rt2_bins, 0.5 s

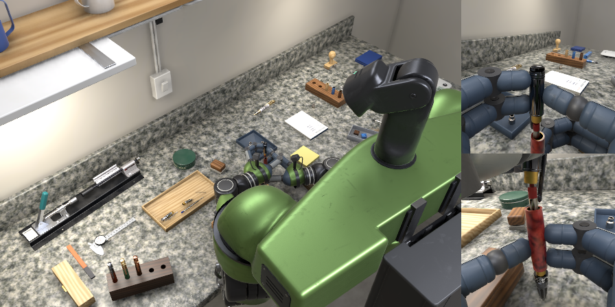R 614 -215 61, 89 46 -5, 46 -89 0, 9, tips 0 -13 129, 12 13 130, -12 12 130. L 618 -227 135, 64 -77 6, -77 -64 -1, 8, tips 0 12 129, 12 -14 130, -12 -12 130. Base. Camera -263 502 1206, 60 -40 -70, -56 -83 -1

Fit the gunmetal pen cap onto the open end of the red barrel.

0 129 126 128 136 133 128 255 128 128 128 128 128 128 128 128 128 130 125 130 123 126 122 255 128 128 128 128 128 128 128 128 128 128 128 128
